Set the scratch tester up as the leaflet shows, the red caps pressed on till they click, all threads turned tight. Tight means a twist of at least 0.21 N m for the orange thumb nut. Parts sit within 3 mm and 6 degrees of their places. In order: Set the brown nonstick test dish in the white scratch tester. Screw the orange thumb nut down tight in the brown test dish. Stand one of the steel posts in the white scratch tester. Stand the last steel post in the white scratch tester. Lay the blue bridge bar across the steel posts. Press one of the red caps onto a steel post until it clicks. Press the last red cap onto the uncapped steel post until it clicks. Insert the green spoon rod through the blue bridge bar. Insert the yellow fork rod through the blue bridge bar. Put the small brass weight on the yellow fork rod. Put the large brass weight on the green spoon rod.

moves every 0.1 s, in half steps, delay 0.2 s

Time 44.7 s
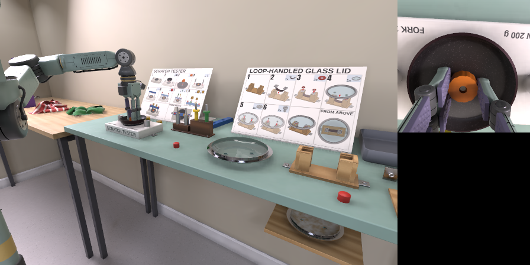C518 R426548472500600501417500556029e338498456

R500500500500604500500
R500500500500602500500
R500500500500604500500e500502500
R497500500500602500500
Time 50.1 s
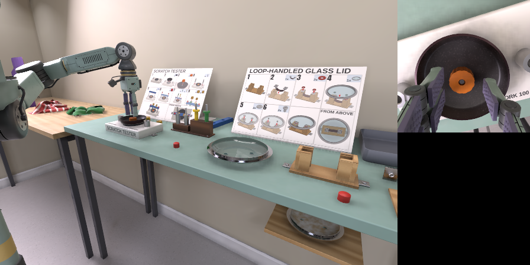C518 R428540472500600499566499425044e342501459

R534480502500462500500
R534484502500462500500
R533486501500462500500
R534488499500464500500
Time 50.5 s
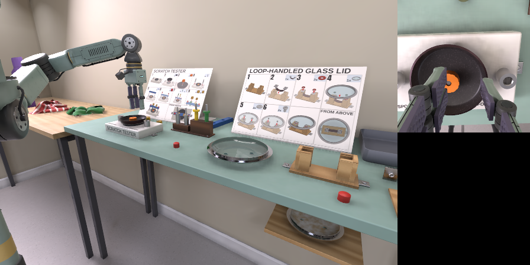C518 R435535472499600499584500446038e349495459

R536490500501462498500
R534494502501464498500
R534494502500462500500
R534494502500462500500
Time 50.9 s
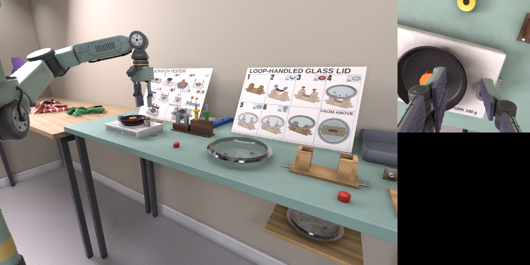C518 R443532472500600500596500471038e356491459

R536494500500464500500
R533494501500464500500
R536494500501462498500e533502504
R536494500501462498500e533510506
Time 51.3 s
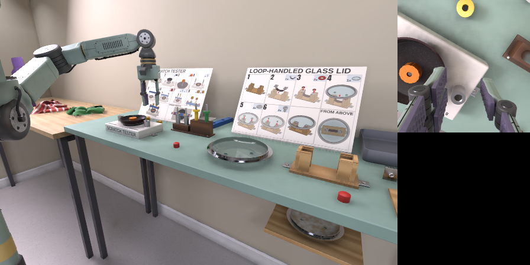C518 R450531472499600499600501499038e363488458

R534496502500462500500
R534496502500462500500
R536496500500462500500
R536496500500464500500
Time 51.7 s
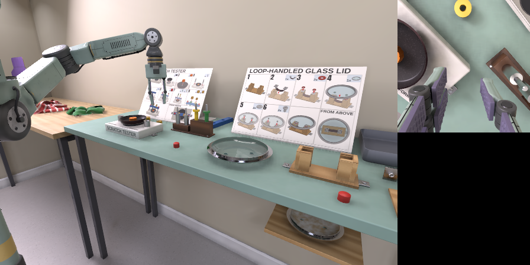C518 R458530473500600499596500527038e371488458

R534496502500464500500
R534496502501462498500
R536496500501462498500
R536500500500462500500e537514502
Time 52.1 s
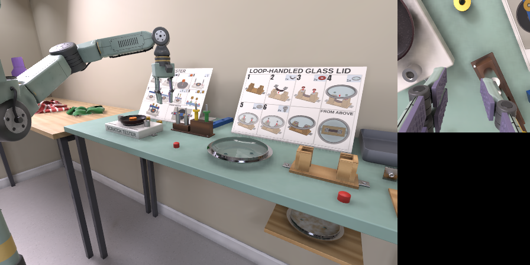C518 R465529473500600499585500552038e378486457

R534502502500462500500e539520503
R533506501500464500500
R531514500502466501500
R527528499502472501500
